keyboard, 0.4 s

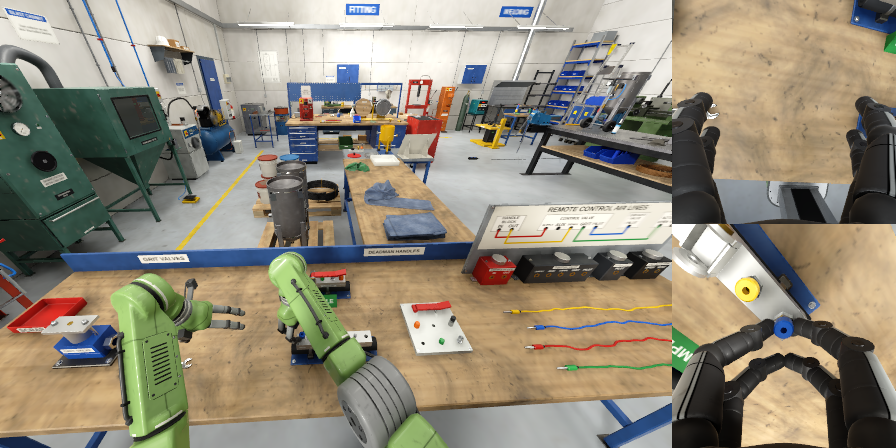R -115 637 398, 0 100 0, -61 0 -80, 13, tips 18 -14 146, 18 15 146, -18 6 144, -18 -6 143. L -338 576 375, 7 92 38, 98 -15 17, 126, tips 18 74 147, 18 -74 147, -18 -74 147, -18 74 147. Base. Camera 734, 0 54 84, 100 0 0

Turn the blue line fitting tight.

R> d14 w6 e49 x13 index 0 1 1
